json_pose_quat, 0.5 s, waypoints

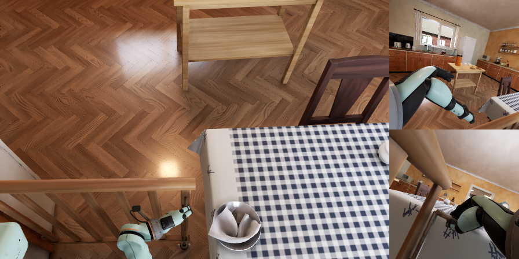R 408 -408 785, 44 -63 -64, -7 -74 67, 0, tips 13 33 104, 17 41 104, 5 35 102. L 483 135 1131, 7 -87 -49, -98 3 -19, 81, tips 13 10 103, 18 -89 104, 3 -89 105. Camera 109 -358 1779, 52 -9 -85, -12 -99 3
{"right": {"position": [0.408, -0.408, 0.785], "rotation": [0.359, 0.905, 0.048, 0.224], "gripper": 0.000, "thumb": [0.013, 0.033, 0.104], "index": [0.017, 0.041, 0.104], "middle": [0.005, 0.035, 0.102]}, "left": {"position": [0.483, 0.135, 1.131], "rotation": [0.298, 0.565, -0.654, 0.405], "gripper": 0.081, "thumb": [0.013, 0.010, 0.103], "index": [0.018, -0.089, 0.104], "middle": [0.003, -0.089, 0.105]}}

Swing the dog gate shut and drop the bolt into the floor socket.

{"right": {"position": [0.400, -0.404, 0.789], "rotation": [0.360, 0.905, 0.049, 0.223], "thumb": [0.017, 0.062, 0.088], "index": [0.015, 0.023, 0.094], "middle": [0.005, 0.032, 0.099]}, "left": {"position": [0.482, 0.136, 1.131], "rotation": [0.299, 0.565, -0.653, 0.406]}}
